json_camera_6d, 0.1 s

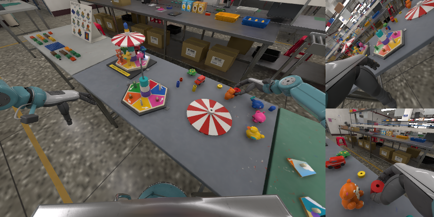R 448 -107 657, -56 38 74, 25 -77 59, 32, tips 16 22 124, 22 69 125, 4 70 125. L -342 14 461, 0 61 79, -47 70 -53, 96, tips 15 12 123, 21 -106 124, 4 -106 125. Base. Camera 484, 0 -61 -79
{"right": {"position": [0.448, -0.107, 0.657], "rotation": [-0.790, -0.517, -0.329, 0.254, -0.766, 0.591], "gripper": 0.032, "thumb": [0.016, 0.022, 0.124], "index": [0.022, 0.069, 0.125], "middle": [0.004, 0.070, 0.125]}, "left": {"position": [-0.342, 0.014, 0.461], "rotation": [0.884, 0.370, -0.288, -0.468, 0.703, -0.535], "gripper": 0.096, "thumb": [0.015, 0.012, 0.123], "index": [0.021, -0.106, 0.124], "middle": [0.004, -0.106, 0.125]}, "base": [0.000, 0.000, 0.000]}

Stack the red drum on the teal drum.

{"right": {"position": [0.447, -0.120, 0.641], "rotation": [-0.792, -0.511, -0.334, 0.246, -0.767, 0.592], "gripper": 0.017, "thumb": [0.018, 0.050, 0.115], "index": [0.020, 0.049, 0.119], "middle": [0.005, 0.059, 0.122]}, "left": {"position": [-0.342, 0.014, 0.461], "rotation": [0.884, 0.370, -0.288, -0.468, 0.703, -0.535], "gripper": 0.096, "thumb": [0.015, 0.012, 0.123], "index": [0.021, -0.106, 0.124], "middle": [0.004, -0.106, 0.125]}, "base": [0.000, 0.000, 0.000]}
